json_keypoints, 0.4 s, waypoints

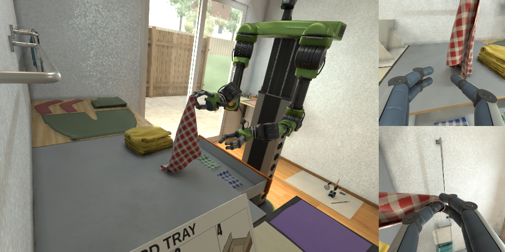R 695 70 1189, 98 -1 21, -21 0 98, 0, tips 0 -4 146, 12 3 148, -12 2 147. L 562 176 990, 94 -14 -30, -18 -98 -11, 32, tips 0 25 145, 12 -24 147, -12 -25 146. Base. Camera 1238 724 1382, -59 -72 -36, -80 59 12
{"right": {"points": [578.2, 70.8, 1163.4, 697.6, 70.2, 1179.0, 693.4, 70.2, 1198.6], "thumb": [0.0, -4.1, 145.5], "index": [11.5, 3.0, 147.9], "middle": [-11.5, 2.2, 146.7]}, "left": {"points": [448.8, 192.8, 1025.7, 557.6, 150.8, 987.0, 566.8, 201.8, 992.9], "thumb": [0.0, 25.0, 145.4], "index": [11.5, -24.2, 146.5], "middle": [-11.5, -24.5, 146.4]}, "base": [0.0, 0.0, 0.000]}

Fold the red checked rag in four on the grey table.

{"right": {"points": [547.0, 78.2, 1152.1, 666.8, 76.7, 1164.5, 663.1, 76.8, 1184.1], "thumb": [0.0, 28.3, 122.6], "index": [11.5, -24.7, 131.0], "middle": [-11.5, -23.1, 131.3]}, "left": {"points": [438.8, 174.7, 1014.8, 548.4, 138.1, 973.3, 555.0, 189.5, 977.9], "thumb": [0.0, 25.3, 145.4], "index": [11.5, -24.5, 146.4], "middle": [-11.5, -24.8, 146.2]}}
